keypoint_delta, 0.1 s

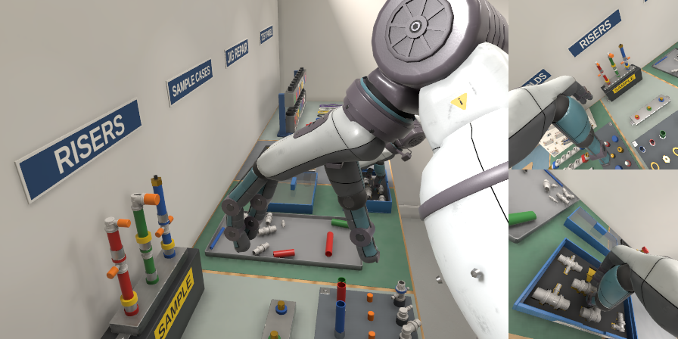R 368 675 1284, 4 99 15, -94 -2 34, 5, tips 21 39 153, 24 74 155, 9 55 85. L 42 269 388, 0 100 0, 94 0 -33, 119, tips 22 14 152, 30 -130 154, 6 -130 154. Base. Camera 714, -2 41 91, 100 6 0

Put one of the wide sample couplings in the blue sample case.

R500500500495500501504500498t501502500i500498500m500500500 L500500500 B500500500
